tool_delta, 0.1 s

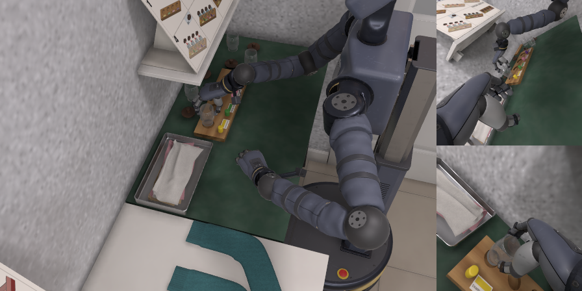R -102 1280 1156, -17 99 1, -98 -17 7, 45, tips 15 16 124, 23 76 125, 6 75 125, -10 42 56, -22 42 51. L 54 1216 848, -11 94 33, 29 35 -89, 40, tips 15 -19 124, 21 -74 125, 4 -74 126, -13 -75 122, -28 -77 110. Base. Camera 1372, -4 79 61, 100 5 0

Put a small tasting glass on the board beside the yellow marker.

R500500502500500500485t500515498i499493499m500492498r500499500l501499501 L500500500500500500499t500499500m500500500l500500500
